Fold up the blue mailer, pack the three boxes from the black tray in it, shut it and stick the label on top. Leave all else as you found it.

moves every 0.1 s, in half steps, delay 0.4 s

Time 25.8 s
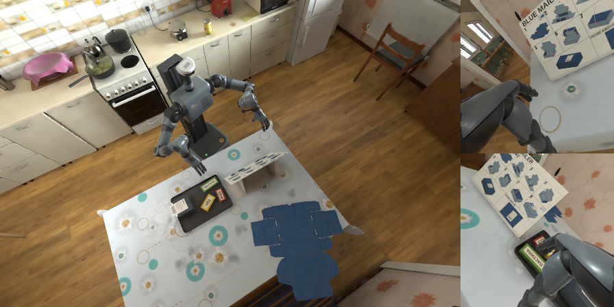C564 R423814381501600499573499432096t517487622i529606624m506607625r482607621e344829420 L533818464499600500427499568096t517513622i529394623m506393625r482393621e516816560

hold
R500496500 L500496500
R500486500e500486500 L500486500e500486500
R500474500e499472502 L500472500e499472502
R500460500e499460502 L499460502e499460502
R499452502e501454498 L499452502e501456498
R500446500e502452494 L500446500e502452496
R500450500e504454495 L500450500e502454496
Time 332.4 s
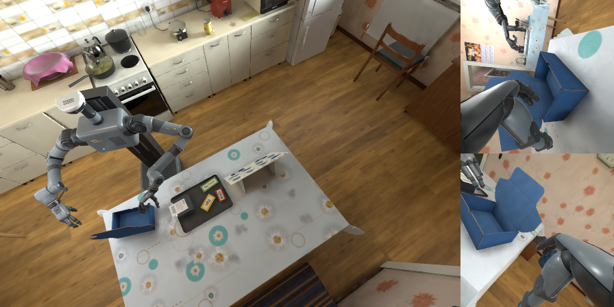C564 R236807294514597481560476424096t517487622i529606623m506607624r487540567e170794395 L349817310516574434593511534072t516498624i528409625m506408625r487460567e406777426

L552504527506468513500
L553504528506466513500
L554504526506466513500
L554504526505468515500
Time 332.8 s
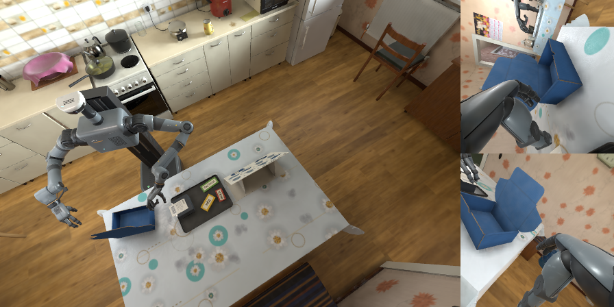C564 R235807294515597481560476424096t517487622i529606623m506607624r487540567e170794395 L361818316522579442581519556066t517493624i527412625m506410625r487460566e405781438

L553504528505468515500
L552504527506468513500
L552504525506468513500
L554504526506468513500
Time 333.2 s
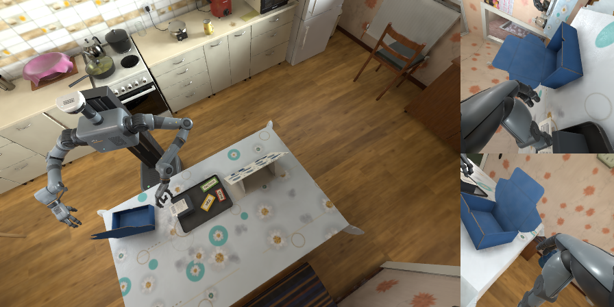C564 R235807294514597481560476424096t517487622i529606623m506607624r487540567e170794395 L374819323527584453559524577067t517495624i527411625m506411625r487460566e401785448

L554504526506468513500
L554504526507468516500
L554504526507466516500
L553506528506466513500
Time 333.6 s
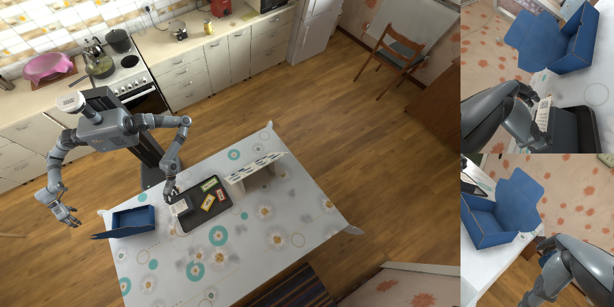C564 R235807294514597481560476424096t517487622i529606623m506607624r487540567e170794395 L386820329527589463537526589067t517495624i527411625m506411625r487460566e397788455

L555506529506468513500
L556508527506468513500
L558514528506468513500
L559520530505468515500
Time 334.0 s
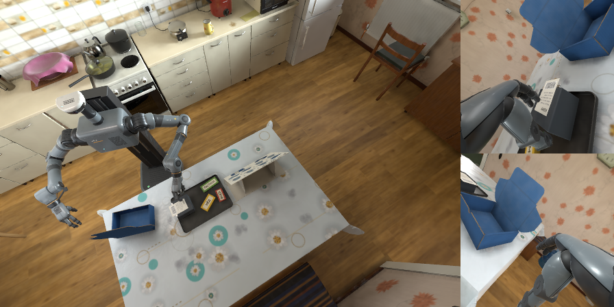C564 R236807294514597481560476424096t517487622i529606623m506607624r487540567e170794395 L398821335524593474510525596067t517495624i527411625m506411625r487460566e394791459

L559520530505468515500
L561522531507468514500
L560522528507468514500
L560520528506468513500
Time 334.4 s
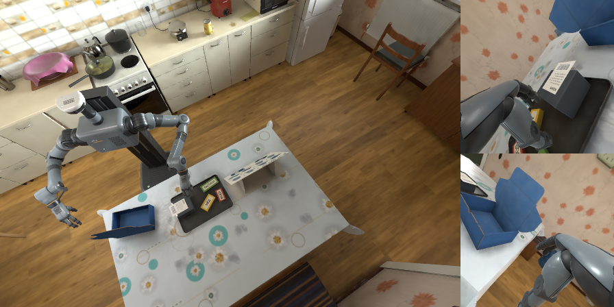C564 R236807294514597481560476424096t517487622i529606623m506607624r487540567e170794395 L410824341519597483485520597067t517495624i527411625m506411625r487460566e391793462

L557520530506468513500
L552518527504472512500
L539514520503478510500
L527510513502486505500
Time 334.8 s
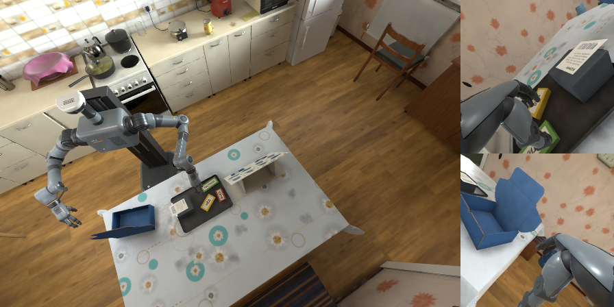C564 R236807294514597481560476424096t517487622i529606623m506607624r487540567e170794395 L423829348511599491460513591067t517495624i527411625m506411625r487460566e389795462

L512504507501494503500
hold
hold
hold
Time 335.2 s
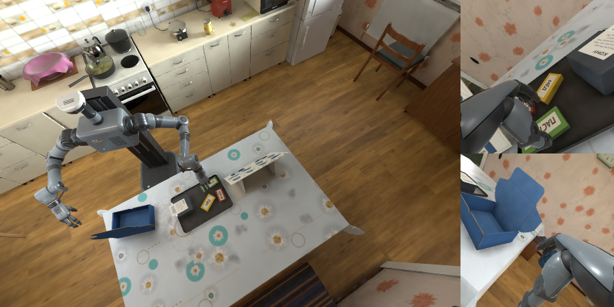C564 R236807294514597481560476424096t517487622i529606623m506607624r487540567e170794395 L433833353504600495442506582067t517495624i527411625m506411625r487460566e388797461

hold
hold
hold
hold
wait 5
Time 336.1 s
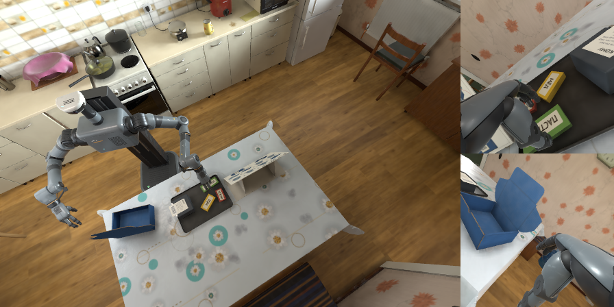C564 R236807294514597481560476424096t517487622i529606623m506607624r487540567e170794395 L433833354503600495441505581067t517495624i527411625m506411625r487460566e388797461

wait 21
L502506501
L504514502t500495500i500502500m500503500
L506526502t500499500m500502500
L507534503t500495500i500503500m500503500
L507536505t500489500i500506500m500506499r500500498
L503534503t500501500i500501500m500500499r500500501
L501528503t500504500i500499500m500498500r500500501
L502520501t500499500i500503500m500503501
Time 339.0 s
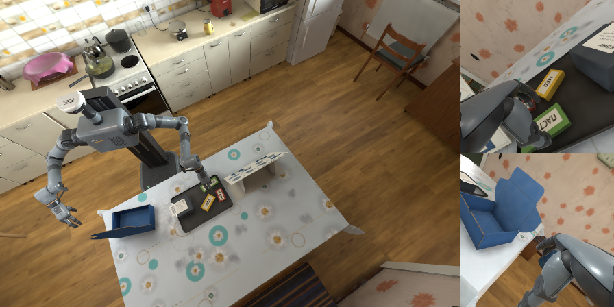C564 R236807294514597481560476424096t517487622i529606623m506607624r487540567e170794395 L434835354503600495441505581064t517493624i527412625m506413625r487460566e388798461

L500514500t500497500
L498510499i500505500m500505500
Lt500501500i500505500m500505500
Lt501493499i500503500m500504499r500500499
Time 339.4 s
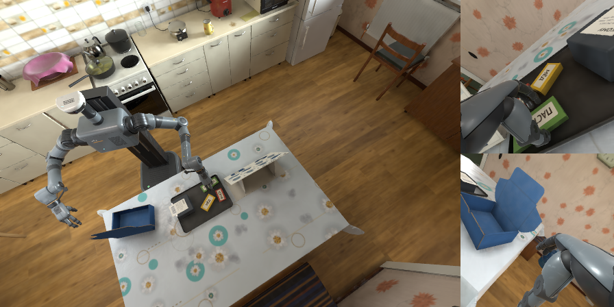C564 R236807294514597481560476424096t517487622i529606623m506607624r487540567e170794395 L435843355503600495441505581056t517489624i527416625m506416624r487460566e386800461

Lt501483498i500507499m500507498r500500497
Lt502474496i499510499m500510498
Lt502476496m500510498r500500497
Lt502474495i499512498m500512497r500500497
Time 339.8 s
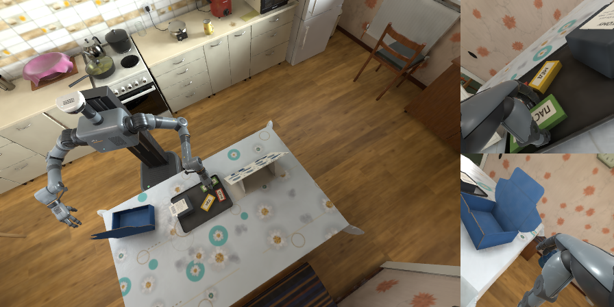C564 R235807294514597481560476424096t517487622i529606623m506607624r487540567e170794395 L435845355503600495441506581053t517488624i527419625m506419625r487460567e385801460

Lm500513497r500500497
Lr500500497
Lr500500497
hold
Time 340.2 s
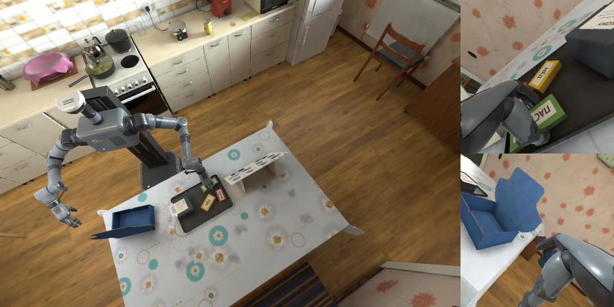C564 R235807294514597481560476424096t517487622i529606623m506607624r487540567e170794395 L435845355503600496441505581050t517487624i527420625m506420625r487460564e385801460

Lr500499498
hold
L502500501
L502492501r500499499
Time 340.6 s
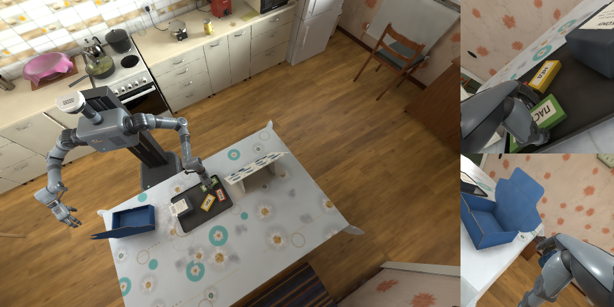C564 R235807294514597481560476424096t517487622i529606623m506607624r487540567e170794395 L435845355503600496441505581049t516486624i527421624m506420624r487460560e385801460

L498478499
L490460494
L477446488501502498500r500499499
L456440480501504498500
L436440472500506500500
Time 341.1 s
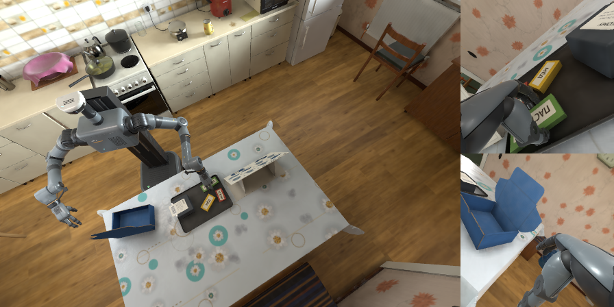C564 R236807294514597481560476424096t517487622i529606623m506607624r487540567e170794395 L435844355503600496441505581049t516486624i527421624m506420624r487458557e386800460

L424442465500508500500e515490484
L418442463502508501500
L418446463502508501500t503477495i499512498m500515496
L416452462499508502500
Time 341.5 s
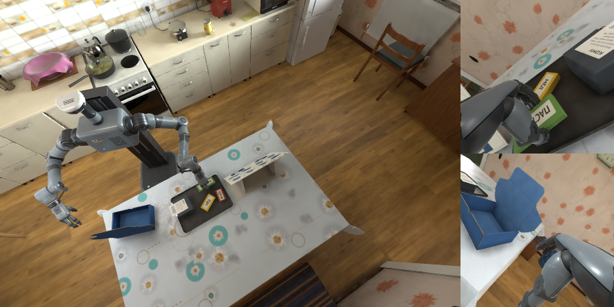C564 R236807294514597481560476424096t517487622i529606623m506607624r487540567e170794395 L428833352503600496443506582049t516486623i527420624m506420624r486457556e387799460

L415464459499510502500
L410478455500510500500
L408492454500508500500
L407502454500508500500
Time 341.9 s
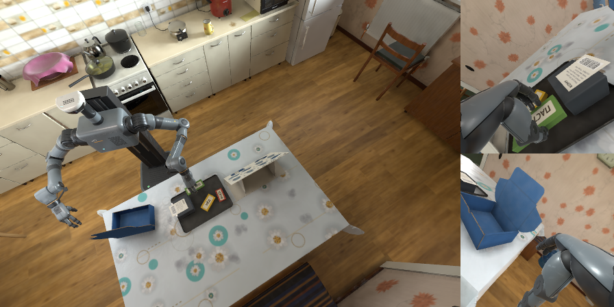C564 R236807294514597481560476424096t517487622i529606623m506607624r487540567e170794395 L410821344503600496448505585044t516483623i526424624m506421625r486457556e390797455

L406504451500510500500
L404504450499510502500
L406504451499508502500
L407506454499508502500
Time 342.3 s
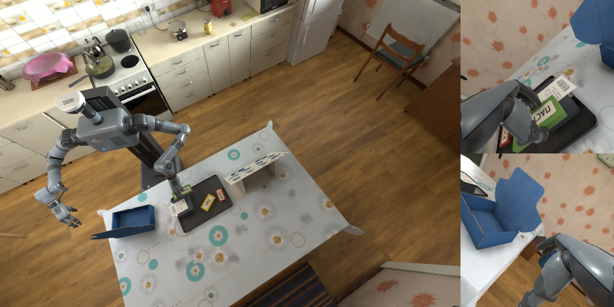C564 R236807294514597481560476424096t517487622i529606623m506607624r487540567e170794395 L393817336503600495453505588044t516483623i526424624m506421625r486457556e392799445

L406506451500510500500
L406504451500510500500
L406504451499508502500e471508423
L405504453499508502500
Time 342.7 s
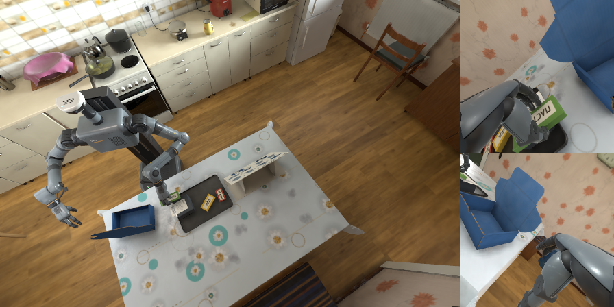C564 R236807294514597481560476424096t517487622i529606623m506607624r487540567e170794395 L373818325503600495459505591044t517483623i526424624m506421625r486457556e391803430

L405504453500508500500
L406504451500510500500
L407504452499510502500
L405504453499508502500
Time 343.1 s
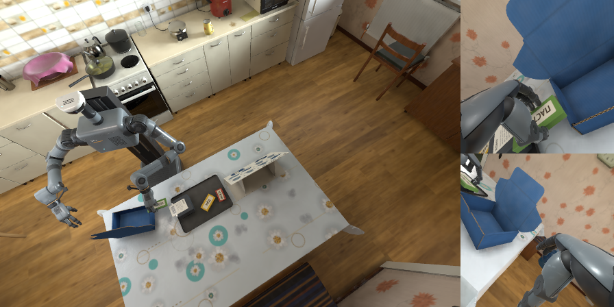C564 R236807294514597481560476424096t517487622i529606623m506607624r487540567e170794395 L349819313502600495465505594044t517483623i526424624m506421625r486457556e385806414

L405504453499508502500
L410508455497508501500e452488444
L427522462498508499500
L447540472500506500500
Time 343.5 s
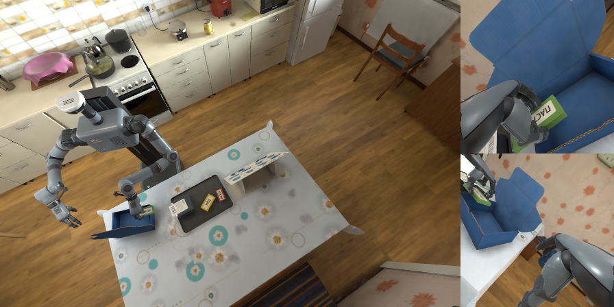C564 R235807294514597481560476424096t517487622i529606623m506607624r487540567e170794395 L331820304502600496471505596044t517483623i526424624m506421625r486457556e375806398

L471562486
L491576496
L502576501
L502566501
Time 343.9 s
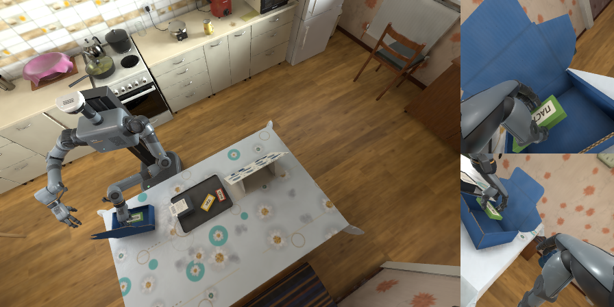C564 R235807294514597481560476424096t517487622i529606623m506607624r487540567e170794395 L310824294502600495477505597044t517483623i526424624m506421625r486457556e364805386

L502550501
L499530502
L501526503
L502528501
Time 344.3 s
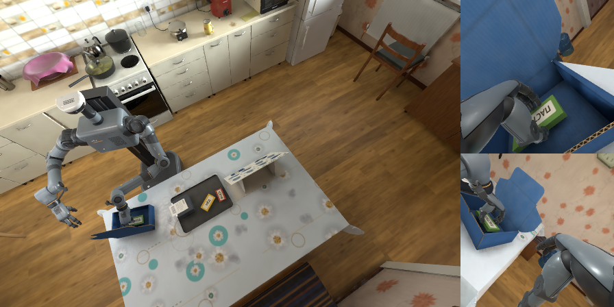C564 R236807294514597481560476424096t517487622i529606623m506607624r487540567e170794395 L308839293502600496478505597044t517483623i526424624m506421625r486457556e360807387

hold
hold
hold
hold
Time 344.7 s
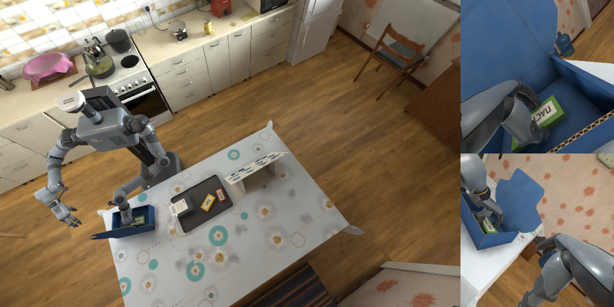C564 R236807294514597481560476424096t517487622i529606623m506607624r487540567e170794395 L308842293502600493478507597044t517483623i526424624m506422624r486457556e360809389

hold
hold
hold
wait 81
Lt502477496i499510499m500513498
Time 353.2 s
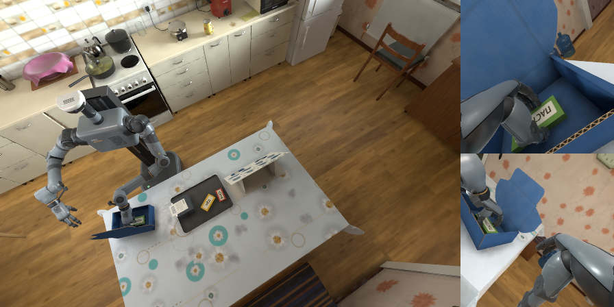C564 R235807294514597481560476424096t517487622i529606623m506607624r487540567e170794395 L308843293502600492478508597044t517484623i526425624m506422624r486457556e360809389

L502524501t501489499i500505500m500506499
L501520503t500501500i500499500m500500501
L501516503m500499500e505496498
L502510501
L502506501i500499500m500499500
L502502501t500501500i500497500m500497500
L502500501t500508500i501490501m500490501r500501503
L502500501t500514500i502483501m500484501r500501505
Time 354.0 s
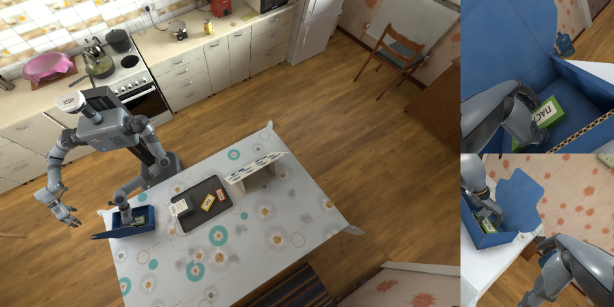C564 R235807294514597481560476424096t517487622i529606623m506607624r487540567e170794395 L308843293502600493478507597046t516486623i526424624m506422624r486457556e360808389

L502498501t500510500i502483500m500491500r500501505
L500492500i501494500m500497500r500501506
L500478500t501500500i500501500r500501505
L500462500m500501500r500501504
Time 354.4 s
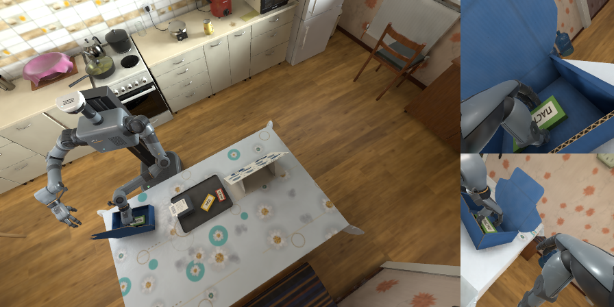C564 R235807294514597481560476424096t517487622i529606623m506607624r487540567e170794395 L308842293501600495478505597057t516490623i527418625m506415624r487458558e361808389

L502442501t500499500i500502500
L506428502t500503500i500498500m500497500r500500501
L523432507500496500500t500506500i501495500m500494500
L547446512500492500500
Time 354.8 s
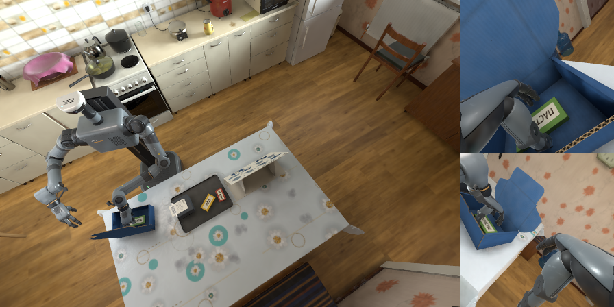C564 R235807294514597481560476424096t517487622i529606623m506607624r487540567e170794395 L308840293501600495478505597073t516498623i528408625m506409625r487459564e361808388

L573468521500488500500e542496524
L593486527500486500500i500499500
L605492529500484500500
L605492529500484500500
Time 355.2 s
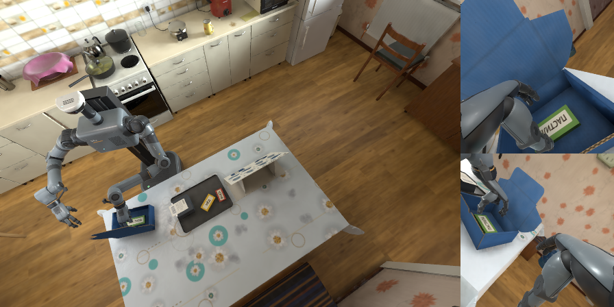C564 R235807294514597481560476424096t517487622i529606623m506607624r487540567e170794395 L312825294501600495476505597079t517501623i528406625m506405625r487460566e362806386

L602492531501484498500
L602494531501484498500e546494547
L603494529501484498500
L605492529502484501500
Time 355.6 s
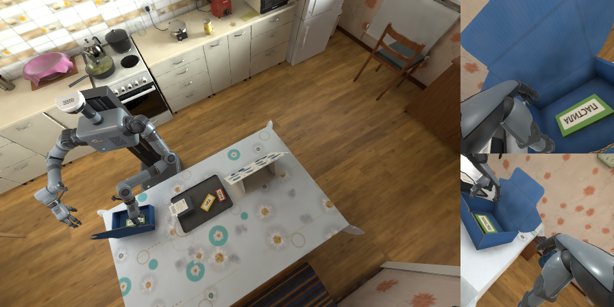C564 R236807294514597481560476424096t517487622i529606623m506607624r487540567e170794395 L332821299501600494466506594083t517503623i528404625m506403624r487460566e372806394

L603492529502484501500
L603492529501484498500
L603492529501484498500
L602492531500484500500e530484544
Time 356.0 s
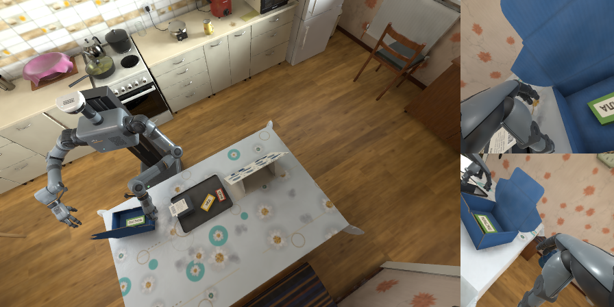C564 R236807294515597481560476424096t517487622i529606623m506607624r487540567e170794395 L354820306502600495455506589083t517503623i528404625m506403624r487460566e381805404

L602492531500482500500e528482544
L603492529501482498500
L603492529501484498500
L603494529500484500500
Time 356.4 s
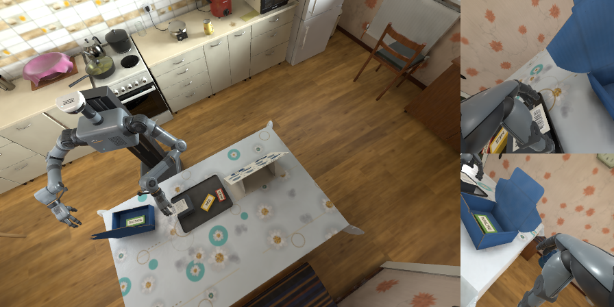C564 R235807294515597481560476424096t517487622i529606623m506607624r487540567e170794395 L374818311503600496446505584083t517503623i528404625m506403624r487460566e388803414

L600506525500482500500
L597520522499478497500
L595538517499474497500
L592550513500472500500e501500503
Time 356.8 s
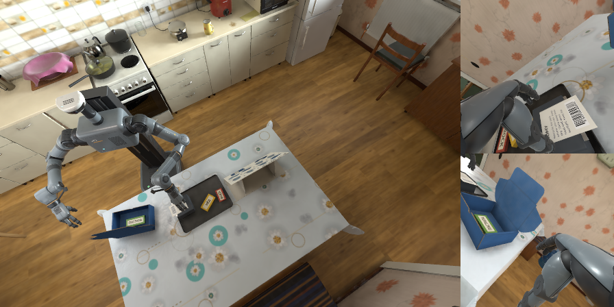C564 R236807294514597481560476424096t517487622i529606623m506607624r487540567e170794395 L397817317503600496436505576083t517503623i528404625m506403624r487460566e393800423

L586554511500472500500e500500496
L579550508499474497500e497502490
L560540507499480497500
L537526504500486500500
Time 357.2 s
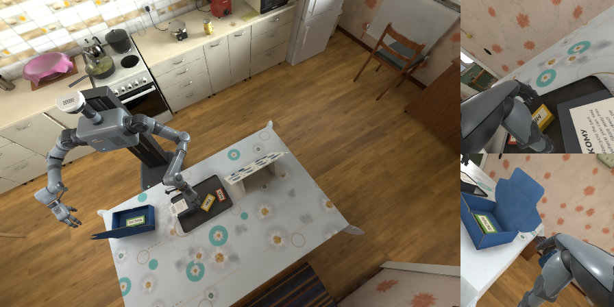C564 R235807294514597481560476424096t517487622i529606623m506607624r487540567e170794395 L421823322504600497422505563083t517503623i528404625m506403624r487460566e394799427

L516512502
hold
hold
hold
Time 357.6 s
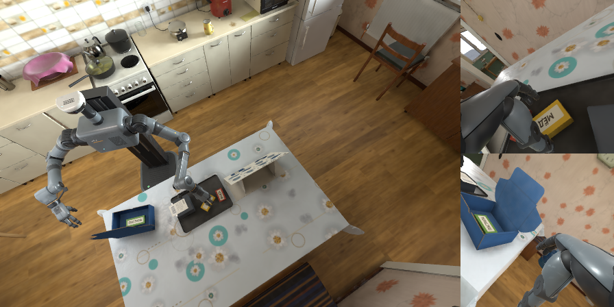C564 R236807294514597481560476424096t517487622i529606623m506607624r487540567e170794395 L435832324504600497413505550083t517503623i528404625m506403624r487460566e394799426

L500500500
hold
hold
hold
hold
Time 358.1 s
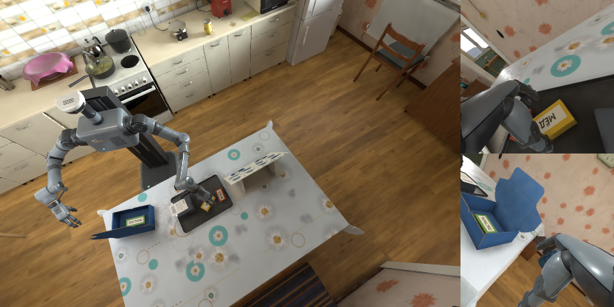C564 R236807294514597481560476424096t517487622i529606623m506607624r487540567e170794395 L437833324504600498412505547083t517503623i528404625m506403624r487460566e393799425

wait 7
L500508500t500499500m500501500
L501518498
L503532499
L504540500
L504540502
L502534501t500497500i500502500m500503500
L499528502t500494500i500505500m500505500
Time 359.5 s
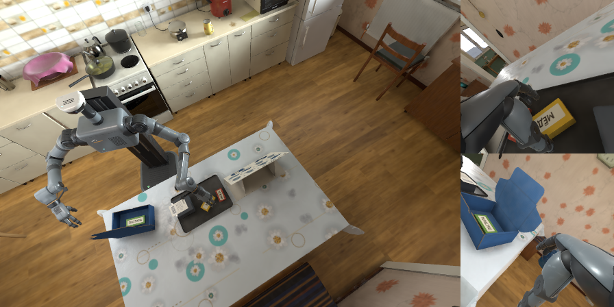C564 R235807294514597481560476424096t517487622i529606623m506607624r487540567e170794395 L437836324504600498412505547082t517502623i528404625m506404624r487460566e393800425

L499520502m500505500
L500512500t500495500i500505500m500505500
L500508500t500494500i500505500m500505500
Li500505500m500505500
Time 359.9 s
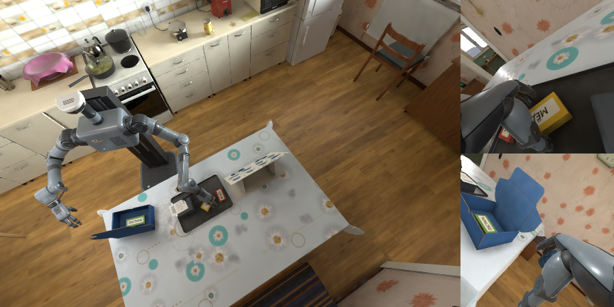C564 R236807294514597481560476424096t517487622i529606623m506607624r487540567e170794395 L438844324504600498412505547078t517500624i528405625m506406624r487460566e391802425

Lt500494500i500505500m500505500
Lt500494500i500505500m500505500
Lt500493500i500505500m500505500
Li500505500m500501500
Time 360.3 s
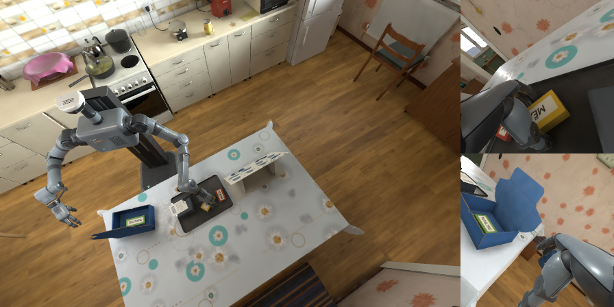C564 R235807294515597481560476424096t517487622i529606623m506607624r487540567e170794395 L437845324504600497412505547068t517497623i527412625m506412624r487460566e391802425

Lt501493501i500505500m500499500
Lt501493501i500505500
Li500499500
Lt501494500
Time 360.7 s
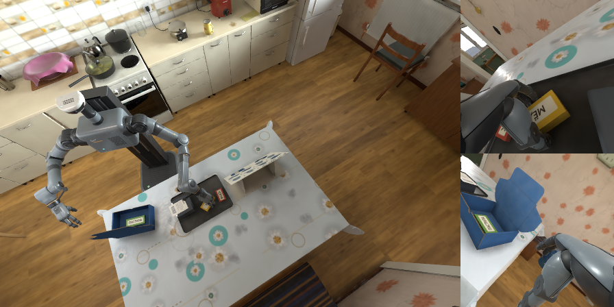C564 R235807294515597481560476424096t517487622i529606623m506607624r487540567e170794395 L437845324504600498412504547061t516495623i527418625m506418625r487460566e391802425

Lt501499500i500501500
Lt501490500i499507500m500505500r500500499
Lt501480499i499511499m500509499r500500497
Lt502474497i499512498m500511498
Lt502475497r500500497
Lt502473497i499514498m500509498r500500497
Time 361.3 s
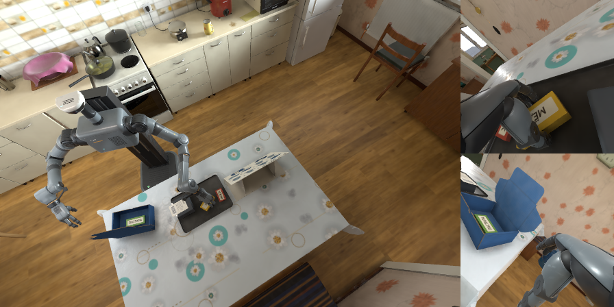C564 R235807294515597481560476424096t517487622i529606623m506607624r487540567e170794395 L437845324503600498412504547059t516493624i527419625m506416624r487460566e391802425

Lm500510498
Lr500500497
L504504502t503473496m500509498
L502496501r500499497
